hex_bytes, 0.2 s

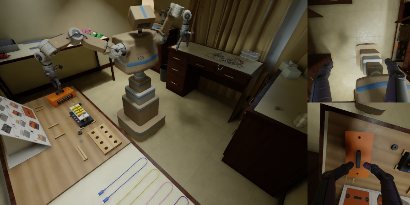R -686 622 914, 0 100 0, 84 0 -55, 23, tips 0 -21 146, 0 19 146. L 252 443 1280, 0 100 0, -70 0 -71, 126, tips 0 75 146, 0 -74 147. Base. Camera 1556, 1 64 77, 100 -2 0

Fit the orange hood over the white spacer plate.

80A8148CD80080181BD00800800800800800800800800800800800800000800800800800800800800800800
